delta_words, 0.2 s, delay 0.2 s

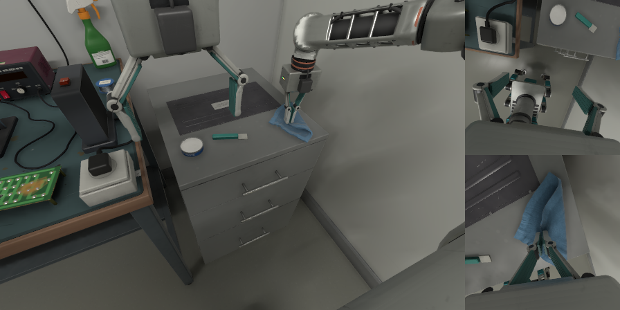R 198 441 586, 0 100 0, 98 0 19, 3. L -69 207 260, 0 100 0, 92 0 38, 144. Camera 1225, 0 73 68, 100 0 0

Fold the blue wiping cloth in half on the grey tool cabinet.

R left 19 down 1 near 4 tipaway 0 open 3 L right 0
